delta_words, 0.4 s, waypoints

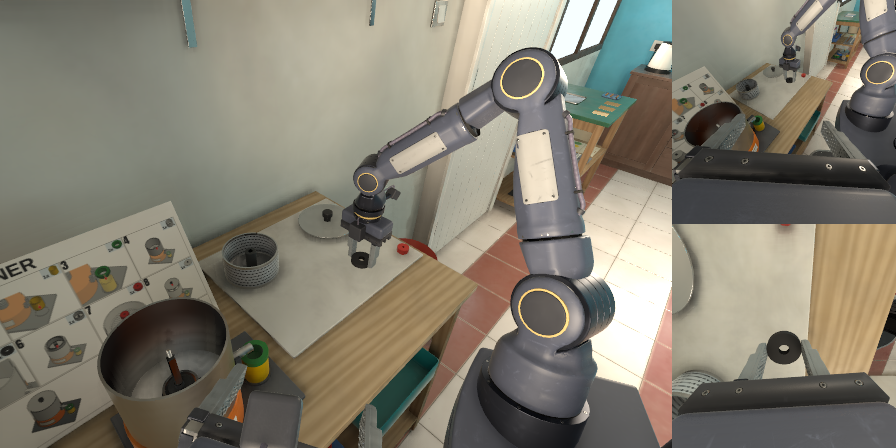R 95 592 684, -1 100 0, 77 1 -64, 48. L -13 320 174, 12 47 88, 97 14 -21, 110. Base. Camera 689, 3 59 81, 100 -5 0

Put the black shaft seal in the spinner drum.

R left 81 up 74 near 95 tipaway 0 close 6 L right 0 tipaway 0 B500500500
